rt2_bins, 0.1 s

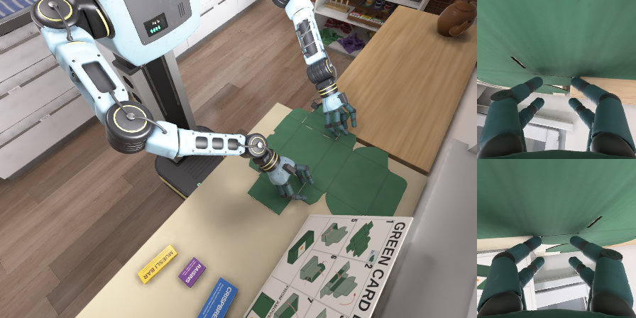R 658 -56 771, 73 21 -65, -16 98 13, 41, tips 18 -29 132, 19 28 131, -19 28 131, -19 -28 131. L 656 237 771, 73 -20 -65, 15 98 -13, 41, tips 18 29 131, 19 -28 131, -19 -28 131, -19 28 131. Base. Camera 718 -396 1443, -36 39 -85, 78 62 -5

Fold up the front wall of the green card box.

0 119 127 128 128 128 128 161 128 128 128 128 128 128 128 128 128 128 128 128 119 128 129 128 128 128 164 128 128 128 128 128 128 128 128 128 128 128 128 128 128 128
